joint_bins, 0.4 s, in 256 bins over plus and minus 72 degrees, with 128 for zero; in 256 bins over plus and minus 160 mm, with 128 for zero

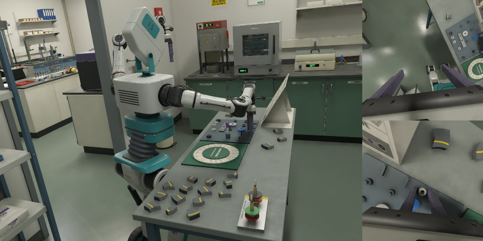R joints 65 46 -61 75 -109 95 73, 543 -343 843, 0 0 -100, -75 -66 0, 38. L joints 157 24 -137 66 -35 108 -155, 437 243 1277, 0 0 -100, 0 -100 0, 128. Torso joints 345. Base. Camera -918 -1236 1519, 66 67 -32, 69 -72 -10

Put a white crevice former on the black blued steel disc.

128 128 128 128 128 128 128 38 128 128 128 128 128 128 128 255 128 128 128 128
